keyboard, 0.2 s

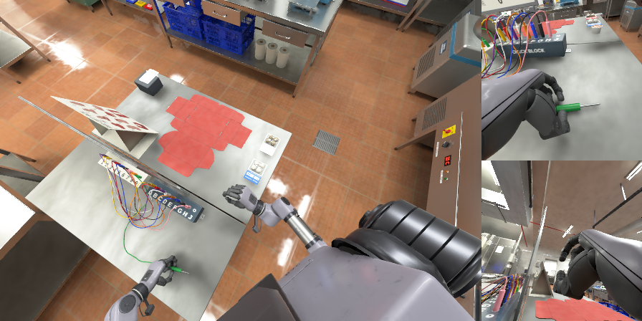R -69 686 107, -93 28 24, -16 -89 42, 8, tips 15 30 108, 22 63 109, 5 43 74, -11 40 66, -27 38 60. L -301 857 -193, 43 90 -7, -4 -7 -100, 8, tips 15 -30 108, 22 -63 109, 5 -44 74, -11 -40 66, -27 -38 59. Base. Head -34 69. Camera 861, 0 93 36, 100 0 0

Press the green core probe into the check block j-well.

L> d2 f6 s1
